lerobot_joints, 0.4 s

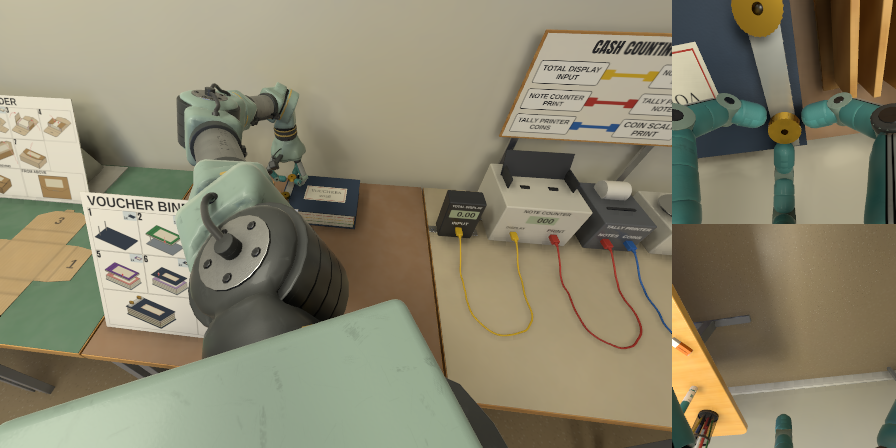R joints 38 106 -57 81 -101 89 105, 245 -707 199, 0 0 -100, 90 44 0, 142, tips 0 -101 134, 88 51 134, -88 50 134. L joints 114 103 -133 54 -107 84 102, 148 794 66, 0 0 -100, -99 10 0, 32, tips 0 24 133, 21 -12 133, -20 -12 132. Torso joints 408. Base. Head 72 47. Camera 47 76 643, 21 64 -74, 95 -32 0
{"right_j1.pos": 38.2, "right_j2.pos": 105.8, "right_j3.pos": -57.2, "right_j4.pos": 81.0, "right_j5.pos": -100.8, "right_j6.pos": 88.9, "right_j7.pos": 104.7, "right_grip.pos": 100, "right_thumb_x.pos": 0.0, "right_thumb_y.pos": -100.8, "right_thumb_z.pos": 133.5, "right_index_x.pos": 87.8, "right_index_y.pos": 50.6, "right_index_z.pos": 134.2, "right_middle_x.pos": -87.6, "right_middle_y.pos": 50.1, "right_middle_z.pos": 134.3, "left_j1.pos": 113.7, "left_j2.pos": 103.1, "left_j3.pos": -132.8, "left_j4.pos": 54.3, "left_j5.pos": -107.0, "left_j6.pos": 84.1, "left_j7.pos": 101.9, "left_grip.pos": 22, "left_thumb_x.pos": 0.0, "left_thumb_y.pos": 24.0, "left_thumb_z.pos": 132.6, "left_index_x.pos": 20.9, "left_index_y.pos": -11.8, "left_index_z.pos": 132.8, "left_middle_x.pos": -20.5, "left_middle_y.pos": -11.6, "left_middle_z.pos": 132.2, "t1.pos": 408.2, "forward.pos": 0.0, "left.pos": 0.0, "turn_left.pos": 0.0, "pan.pos": 71.5, "tilt.pos": 47.3}

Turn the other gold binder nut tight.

{"right_j1.pos": 38.2, "right_j2.pos": 105.8, "right_j3.pos": -57.1, "right_j4.pos": 81.0, "right_j5.pos": -100.8, "right_j6.pos": 89.0, "right_j7.pos": 104.7, "right_grip.pos": 100, "right_thumb_x.pos": 0.0, "right_thumb_y.pos": -100.8, "right_thumb_z.pos": 133.5, "right_index_x.pos": 87.1, "right_index_y.pos": 49.8, "right_index_z.pos": 134.0, "right_middle_x.pos": -87.6, "right_middle_y.pos": 50.2, "right_middle_z.pos": 134.2, "left_j1.pos": 117.1, "left_j2.pos": 103.8, "left_j3.pos": -133.7, "left_j4.pos": 54.3, "left_j5.pos": -109.6, "left_j6.pos": 85.6, "left_j7.pos": 121.3, "left_grip.pos": 22, "left_thumb_x.pos": 0.0, "left_thumb_y.pos": 23.9, "left_thumb_z.pos": 132.6, "left_index_x.pos": 20.9, "left_index_y.pos": -11.7, "left_index_z.pos": 132.9, "left_middle_x.pos": -20.9, "left_middle_y.pos": -11.3, "left_middle_z.pos": 132.2, "t1.pos": 407.6, "forward.pos": 0.0, "left.pos": 0.0, "turn_left.pos": 0.0, "pan.pos": 71.3, "tilt.pos": 47.3}
